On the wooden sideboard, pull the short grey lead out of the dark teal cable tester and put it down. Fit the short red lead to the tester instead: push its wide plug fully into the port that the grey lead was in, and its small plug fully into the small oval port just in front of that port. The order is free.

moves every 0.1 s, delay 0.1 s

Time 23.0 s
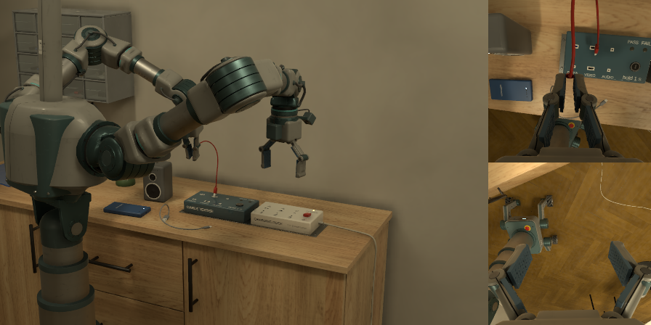C517 R525629659500600499573500431096e496562585 L463654766506591540591511460010e391571770

L499545499503503499500
L499537499502503499500e513527505
L499527500501502499500e506529509
L498517500501501499500e502520507
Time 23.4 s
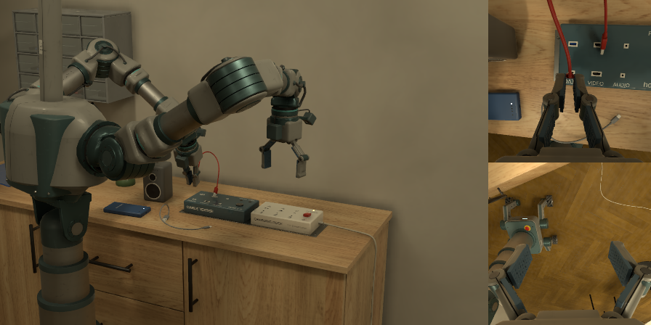C517 R525629659500600500573500431096e496561585 L463673766509590543590511457010e396581772

L498508500
hold
hold
hold
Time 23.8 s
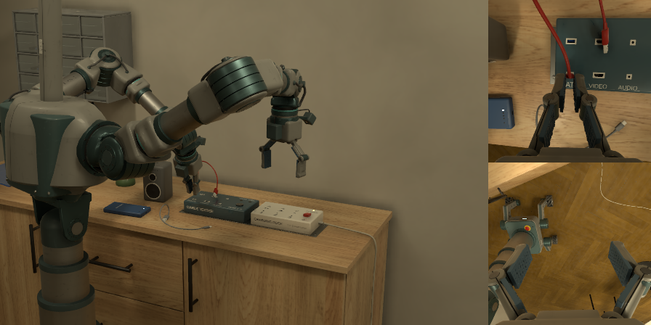C517 R525629659500600499573500431096e496561585 L463677766510590543589511457010e397583772

hold
hold
hold
hold
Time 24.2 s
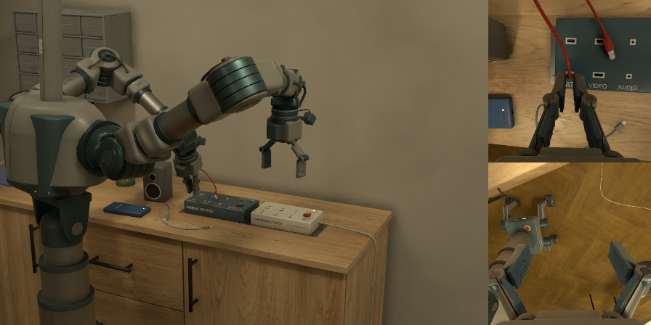C517 R525629659500600499573500431096e496561585 L463677766510590543589511457010e397583772

hold
hold
hold
hold
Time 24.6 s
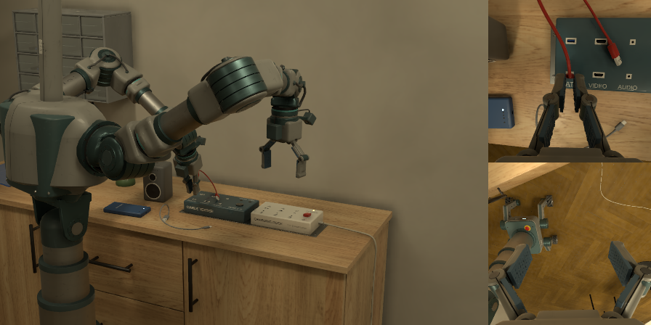C517 R525629659500600499573500431096e496561585 L463677766510590543589511457010e397583772

hold
hold
hold
hold
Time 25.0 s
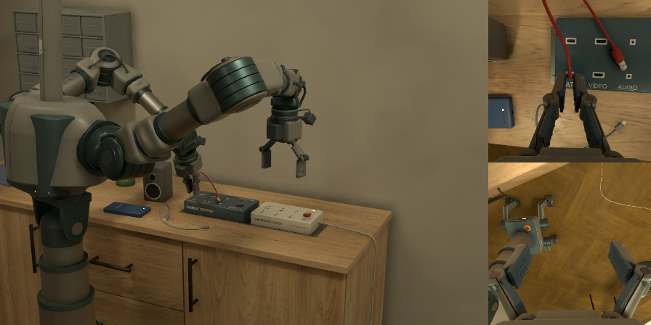C517 R525629659500600499573500431096e496561585 L463677766510590543589511457010e397583772

hold
hold
hold
hold
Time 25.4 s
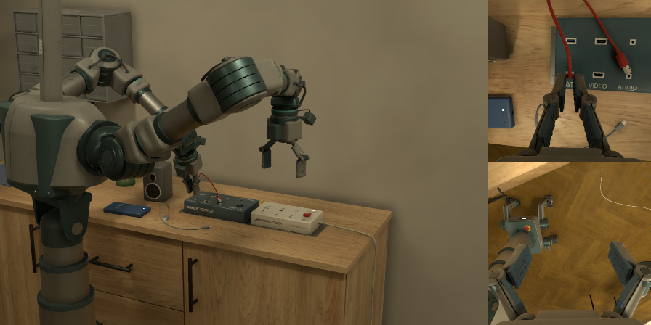C517 R525629659500600499573500431096e496561585 L463677766510590543589511457010e397583772

hold
hold
hold
L498504501502500499500
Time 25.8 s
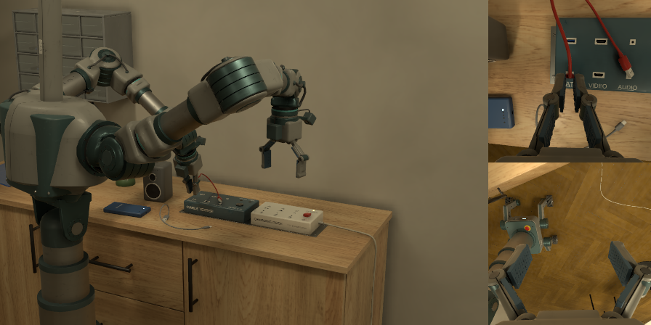C517 R525629659500600499573500431096e496561585 L463677766510590543589511457010e397583772

L497509502503500499500
L497509501503501499500
L498506501e501511503
hold
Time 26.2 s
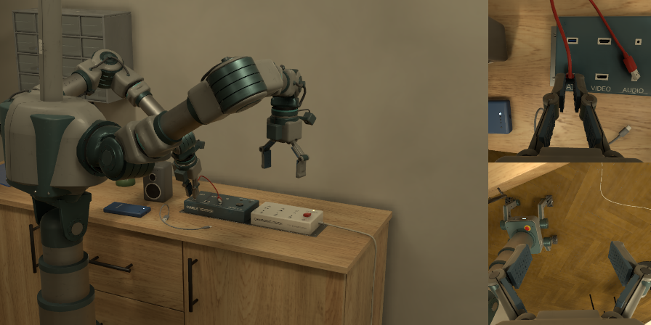C517 R525629659500600499573500431096e496561585 L462680767511588546589512456010e398586773

hold
hold
hold
hold
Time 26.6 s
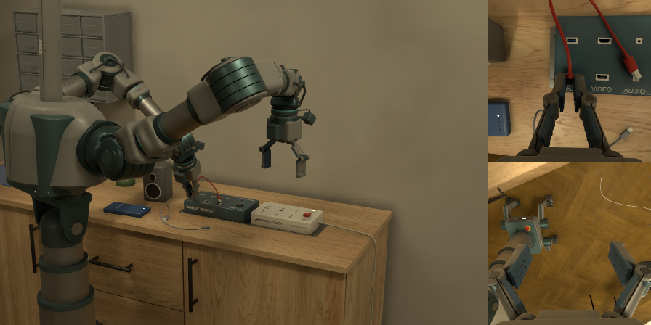C517 R525629659500600499573500431096e496561585 L462681767511588547589512456010e397587773

hold
hold
hold
hold
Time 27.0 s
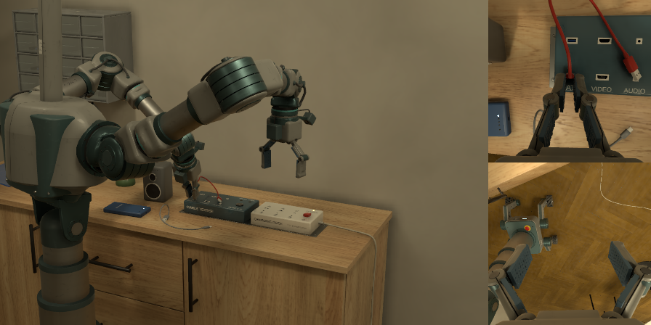C517 R525629659500600499573500431096e496561585 L462681767511588547589512456010e397587773

hold
L498499500
L498499499
hold
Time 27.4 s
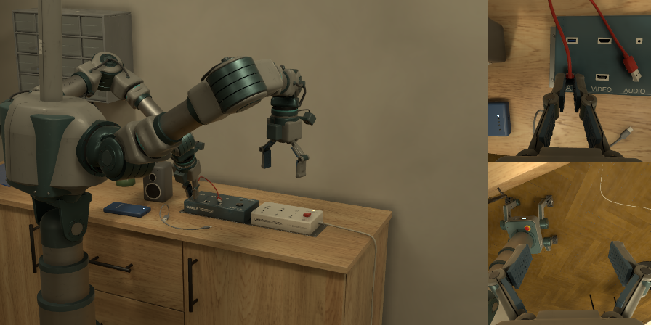C517 R525629659500600499573500431096e496561585 L462681767511588547589512456010e397587773

hold
L498499499
L498500498
L498500498
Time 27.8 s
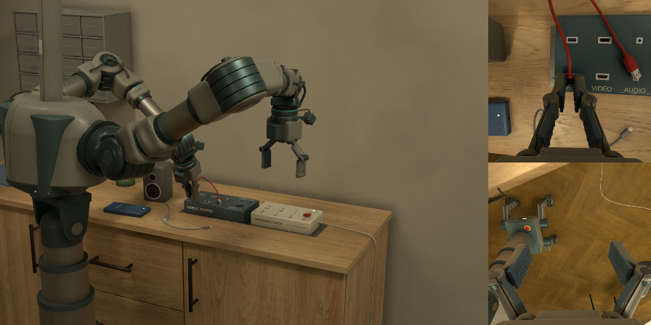C517 R525629659500600499573500431096e496561585 L462681766511588547589512457010e398586773

hold
L499500498
L500500498
L501499498
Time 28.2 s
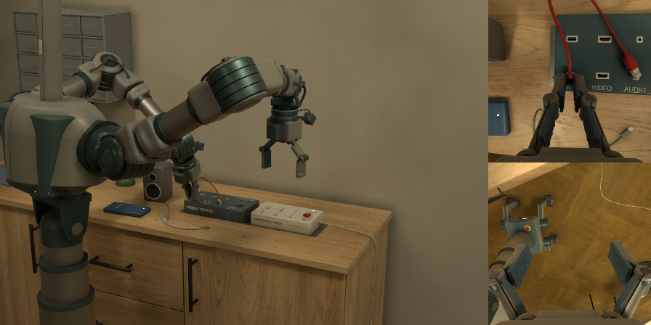C517 R525629659500600499573500431096e496561585 L462681766511588547589512457010e398587773

L500499499497500498500
L499499500495500497500
L499499500494500496500
L499499500494500496500
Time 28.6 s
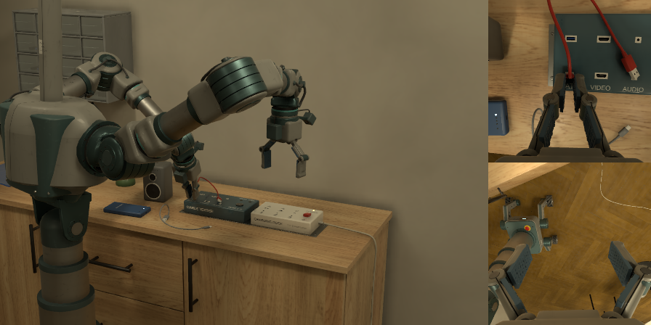C517 R525629659500600499573500431096e496562585 L462681766513589543590508456010e395587775

L498500501494500497500
L498500501494500497500
hold
L498501500
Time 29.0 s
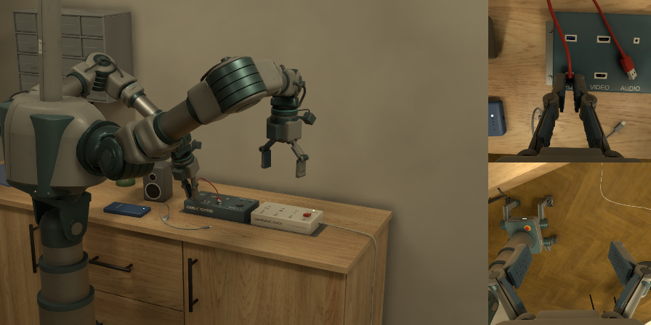C517 R525629659500600500573500431096e496562585 L462681767517592536590500456010e391588777

L499502500
L498503500
hold
hold
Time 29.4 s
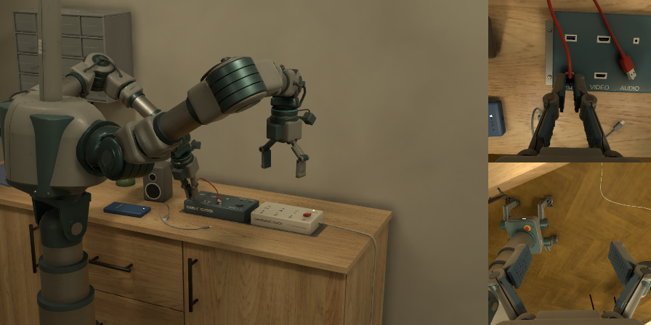C517 R525629659500600500573500431096e496562585 L462681767518591536590500456010e391588777

hold
L499504500
L499506500
L499507500
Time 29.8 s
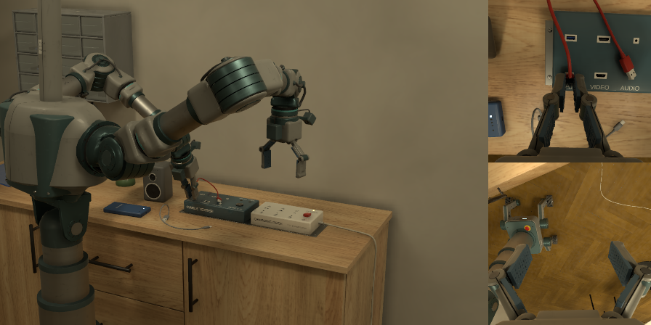C517 R525629659500600500573500431096e496562585 L462681767518591536590500456010e391588777

L499508501
L499509501
L499509501
hold
